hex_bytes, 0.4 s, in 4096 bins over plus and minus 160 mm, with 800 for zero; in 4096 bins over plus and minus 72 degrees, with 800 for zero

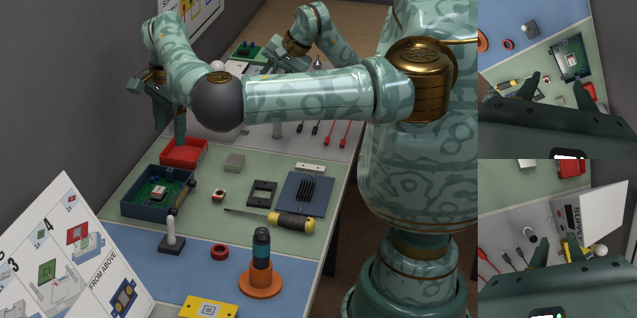R 74 756 1578, -48 87 14, -83 -50 26, 35. L -136 701 1245, 0 100 0, -60 0 80, 65. Base. Camera 900, 0 52 85, 100 -1 0

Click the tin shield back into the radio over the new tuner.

800800800800800800AF04C4920A1A8088059CA685800800800
